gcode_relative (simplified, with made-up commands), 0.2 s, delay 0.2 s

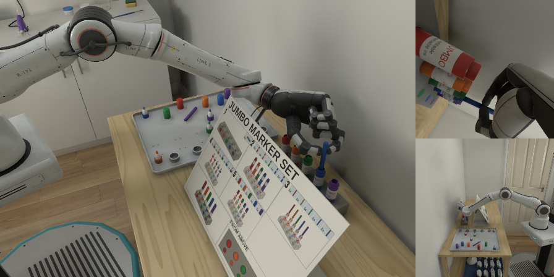R 687 -582 162, -48 -86 -17, 87 -49 2, 0, tips 24 52 155, 26 77 157, 9 64 90, -14 61 80, -32 60 73. Base. Camera 130 -900 715, 44 63 -64, 79 -61 -6

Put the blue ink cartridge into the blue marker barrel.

G91 G1 X0.3 Y-0.2 Z-20.0
M100 (thumb) 0.8 5.9 -3.0
M100 (index) 1.8 -4.9 -3.9
M100 (middle) 0.0 -0.1 1.2
M100 (little) 0.4 -1.0 0.7
